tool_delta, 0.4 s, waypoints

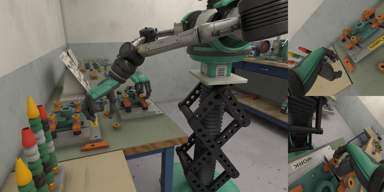R -11 294 834, 0 100 0, 73 0 -69, 33, tips 15 23 124, 24 71 125, 6 71 125, -10 40 66, -22 39 60. L -142 252 523, -1 100 0, 97 1 23, 38, tips 15 -20 124, 24 -73 125, 6 -73 125, -10 -40 66, -22 -39 59. Base. Camera 381, 0 33 94, 100 1 0

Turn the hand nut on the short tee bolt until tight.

R500501500500500401499t500500500i500500500m500500500r500500500l500500500 L500500500500500500501t500500500i500500500m500500500r500500500l501500500 B500500500
